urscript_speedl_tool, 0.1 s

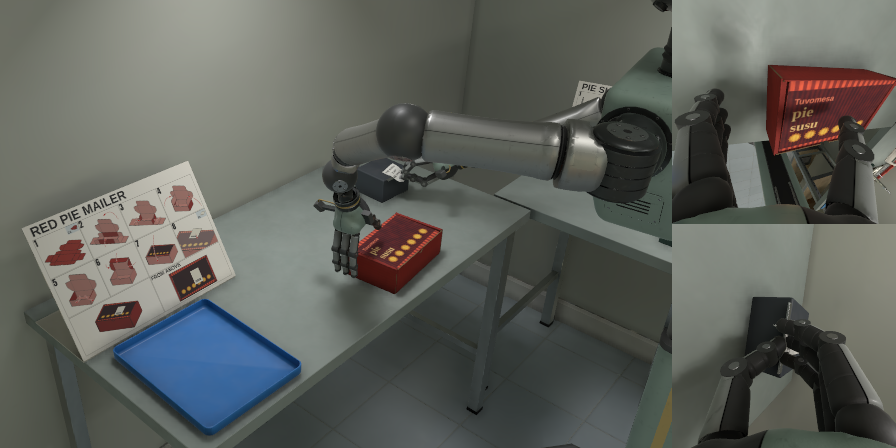R 229 965 1859, -87 44 22, -42 -90 11, 0, tips 0 -6 144, 23 1 144, 0 8 147, -23 0 144. L 84 951 1454, 25 94 24, 51 -34 79, 126, tips 0 76 145, 23 -74 147, 0 -74 147, -23 -74 147. Base. Camera 1051, 1 52 85, 100 -2 0

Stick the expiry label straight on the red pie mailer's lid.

speedl(in_tool([0.003, 0.099, -0.073, 0.21, 0.02, 0.03]), a=5) # right
rq_move(255) # right
set_thumb([0.000, 0.000, 0.000]) # right
set_index([0.000, -0.011, 0.000]) # right
set_middle([0.000, -0.022, -0.008]) # right
set_ring([0.000, 0.000, 0.000]) # right
speedl(in_tool([0.000, 0.000, 0.000, 0.00, 0.00, 0.00]), a=5) # left
rq_move(0) # left
set_thumb([0.000, 0.000, 0.000]) # left
set_index([0.000, 0.000, 0.000]) # left
set_middle([0.000, 0.000, 0.000]) # left
set_ring([0.000, 0.000, 0.000]) # left
set_base([0.000, 0.000, 0.00])
